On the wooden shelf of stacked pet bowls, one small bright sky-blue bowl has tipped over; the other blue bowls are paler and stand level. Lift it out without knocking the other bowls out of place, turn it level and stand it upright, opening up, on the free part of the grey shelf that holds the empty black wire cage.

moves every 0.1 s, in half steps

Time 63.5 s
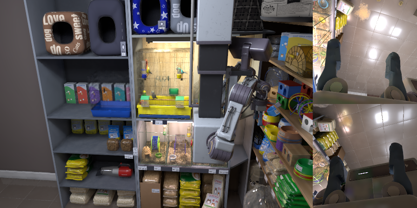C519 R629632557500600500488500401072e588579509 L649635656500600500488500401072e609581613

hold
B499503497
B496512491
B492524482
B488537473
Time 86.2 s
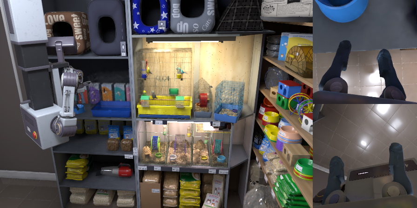C519 R371632651500600500568500427072e381579589 L324683762509580559591517463042e306591693

hold
hold
hold
hold
hold
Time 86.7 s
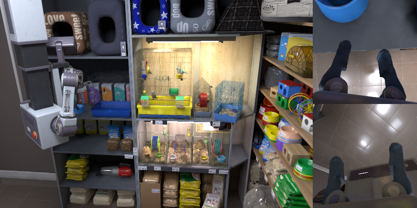C519 R371632651500600500568500427072e381579589 L324683762509580559591517463042e306591693

done
